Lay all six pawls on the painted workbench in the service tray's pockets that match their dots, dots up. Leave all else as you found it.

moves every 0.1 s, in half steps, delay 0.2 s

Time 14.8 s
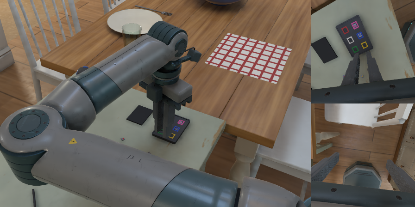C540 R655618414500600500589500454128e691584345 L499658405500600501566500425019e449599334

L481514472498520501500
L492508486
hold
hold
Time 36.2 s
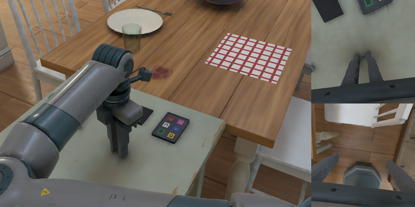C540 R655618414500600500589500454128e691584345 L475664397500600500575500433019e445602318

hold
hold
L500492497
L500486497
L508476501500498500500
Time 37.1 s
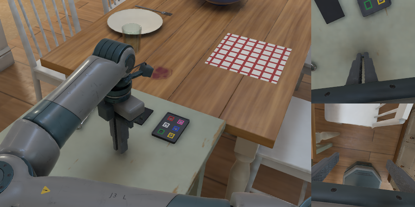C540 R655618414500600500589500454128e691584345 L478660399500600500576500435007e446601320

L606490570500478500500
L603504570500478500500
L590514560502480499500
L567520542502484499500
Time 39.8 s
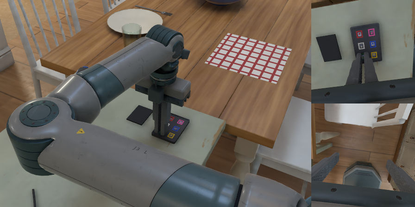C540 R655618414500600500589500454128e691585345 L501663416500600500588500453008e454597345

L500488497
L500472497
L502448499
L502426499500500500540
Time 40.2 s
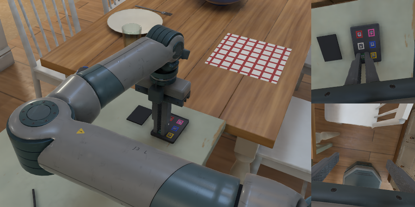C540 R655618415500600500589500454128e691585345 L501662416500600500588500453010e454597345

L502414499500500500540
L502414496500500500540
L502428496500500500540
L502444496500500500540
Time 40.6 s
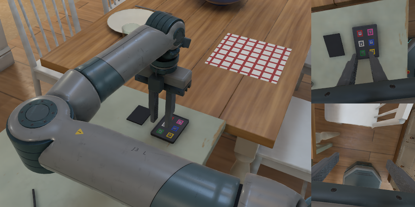C540 R655618414500600500589500454128e691585345 L501651416500600500588500453050e454596346

L500464497500500500540
L499482498500500500535
L500492497
hold
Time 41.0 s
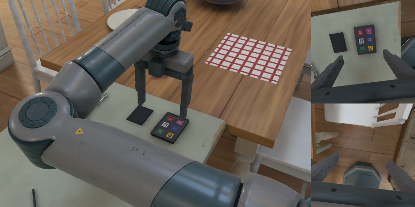C540 R655618414500600500589500454128e691585345 L501643416500600501588500453128e455596347

hold
hold
hold
hold
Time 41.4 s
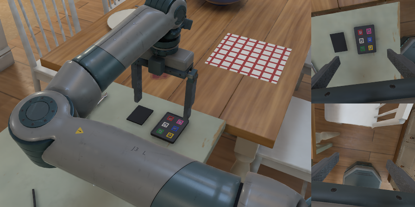C540 R655618415500600500589500454128e691585345 L501643416500600500588500453128e455596347

hold
hold
hold
hold
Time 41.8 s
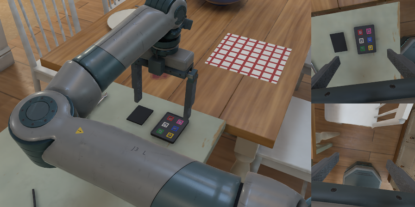C540 R655618414500600500589500454128e691585345 L501643416500600500588500453128e455596347

done
